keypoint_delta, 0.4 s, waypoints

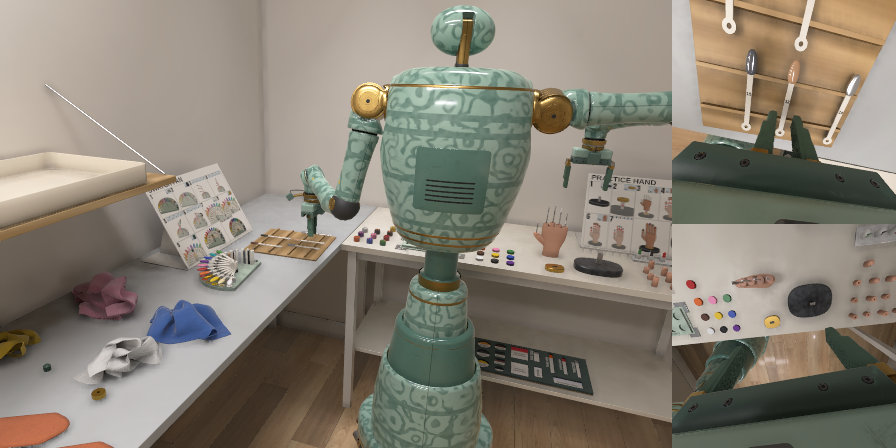R 831 362 1509, 0 100 0, 97 0 -23, 110. L -75 599 1649, -1 100 0, 31 0 95, 21. Base. Camera 654, 1 32 95, 100 -2 0

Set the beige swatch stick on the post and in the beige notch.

R500500500 L500531501500501502501501501
